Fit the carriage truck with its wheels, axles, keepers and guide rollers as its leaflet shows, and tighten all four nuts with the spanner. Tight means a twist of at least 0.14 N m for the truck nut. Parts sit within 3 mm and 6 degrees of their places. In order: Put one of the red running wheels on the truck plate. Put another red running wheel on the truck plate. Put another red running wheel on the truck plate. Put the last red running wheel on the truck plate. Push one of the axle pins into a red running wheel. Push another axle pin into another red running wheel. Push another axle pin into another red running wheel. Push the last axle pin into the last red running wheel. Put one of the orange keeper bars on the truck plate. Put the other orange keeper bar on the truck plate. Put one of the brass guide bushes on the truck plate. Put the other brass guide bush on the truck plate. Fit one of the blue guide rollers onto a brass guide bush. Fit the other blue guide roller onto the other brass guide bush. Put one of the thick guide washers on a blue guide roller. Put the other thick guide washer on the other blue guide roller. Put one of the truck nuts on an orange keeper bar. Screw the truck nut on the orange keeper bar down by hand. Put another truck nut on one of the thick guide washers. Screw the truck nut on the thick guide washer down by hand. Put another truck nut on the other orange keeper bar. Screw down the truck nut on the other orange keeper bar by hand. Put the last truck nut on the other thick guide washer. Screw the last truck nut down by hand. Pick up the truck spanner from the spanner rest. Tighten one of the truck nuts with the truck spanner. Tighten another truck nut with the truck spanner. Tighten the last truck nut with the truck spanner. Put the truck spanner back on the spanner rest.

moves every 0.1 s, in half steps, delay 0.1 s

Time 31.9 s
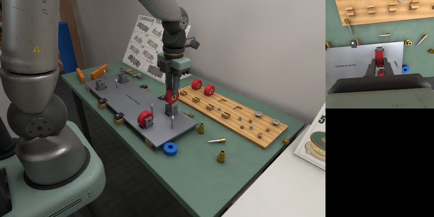C533 R512586405500600500564500423021e454477358

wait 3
R500506500
R500510500
R500516500
R500518500
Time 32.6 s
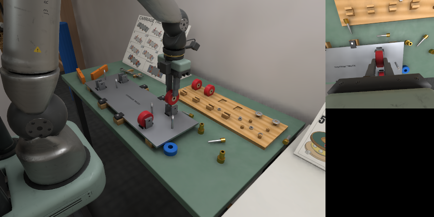C533 R512589405500600500564500423021e455477359

R500512500
hold
hold
hold
R500508500
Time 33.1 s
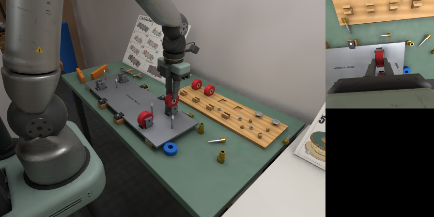C533 R512590405500600500564500423021e456477359

R500518500
R500524500
R500528500499500499500
R499526501
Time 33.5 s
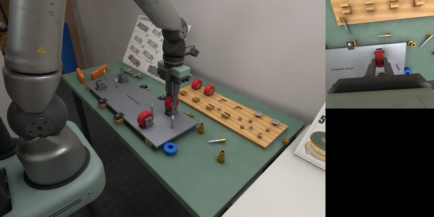C533 R512595405500600500564500423021e459478361

R499520501
R499510499
R500504500
hold
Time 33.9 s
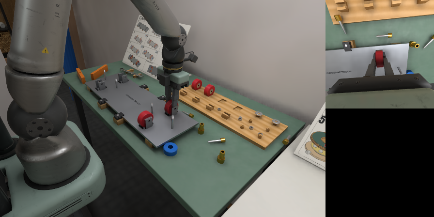C533 R512598405500600500564499423021e460479362

hold
R500502500500500500510
R500502500500500500508
hold
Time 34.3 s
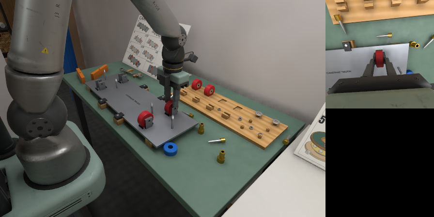C533 R512598405500600499564499423029e460479362

hold
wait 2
R501484501
R504470504
R511468511
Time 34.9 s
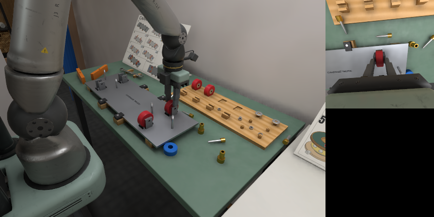C533 R512595405500600499564499423029e459478361

R524472524
R541482541
R556494555
R567500563
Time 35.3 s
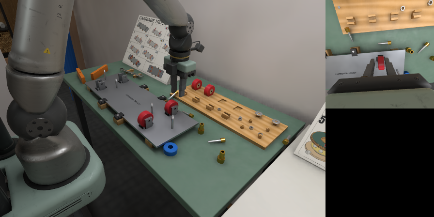C533 R521591414500600499564499423029e464481365

R571498567501500499505
R573498569
R571500570
R571500570500500500500
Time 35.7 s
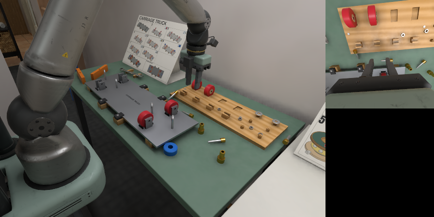C533 R537591429500600500564500423034e477490375

R573500569
R570500566
R563502559
R546512545
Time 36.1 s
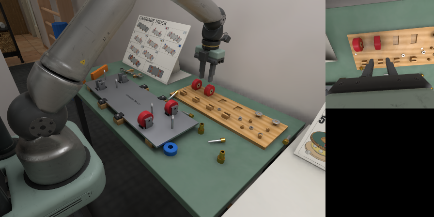C533 R552590444500600499564500423034e489504386

R530522529
R516526515
R506528506
R501518501
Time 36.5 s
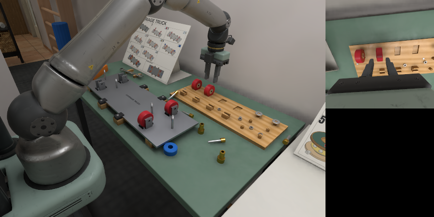C533 R556596448500600499564499423034e493510390

hold
hold
hold
R500500500501500501500
hold
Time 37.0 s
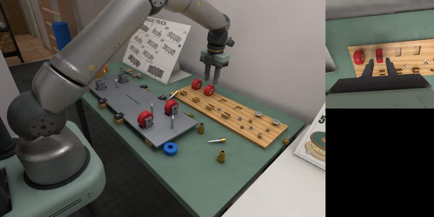C533 R556597448500600500564500423034e493510390

hold
R500508500
R500516500
R500522500
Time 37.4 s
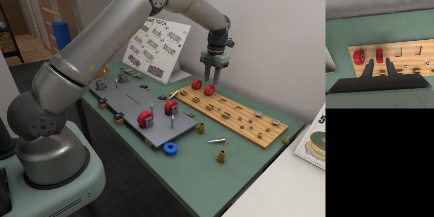C533 R556599448500600500564500423034e494511390

R500522500
R500522500
R500518500
R500510500
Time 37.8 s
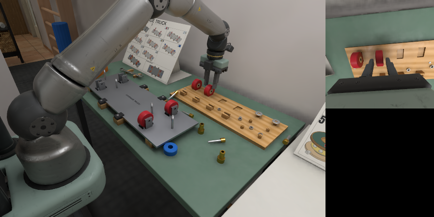C533 R556603448500600500564500423034e494512390

R500504500
hold
R500500500500500500477
hold
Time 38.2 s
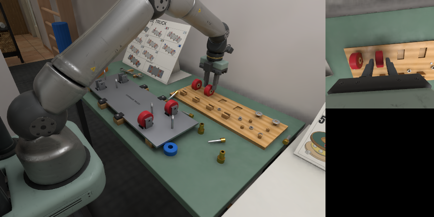C533 R556604448500600500564500423029e495512390

hold
hold
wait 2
R500488500
R499474501
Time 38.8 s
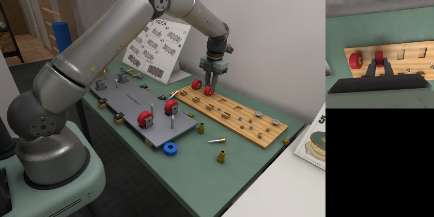C533 R556603448500600500564500423021e494512390

R489460503
R477454506
R460448509
R449450512
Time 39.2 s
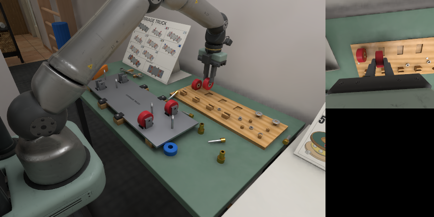C533 R551593450500600500564500423021e490506389

R449464512
R452480512
R437490516
R417492522
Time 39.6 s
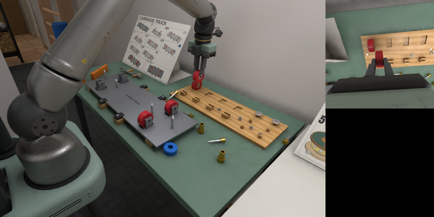C533 R538587452500600500564500423021e482499388

R405492525
R401494524
R398494524
R397492525
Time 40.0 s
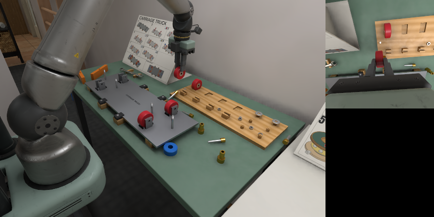C533 R517586458500600500564500423021e471493388

R397492525
R400492525
R400494525
R397494525
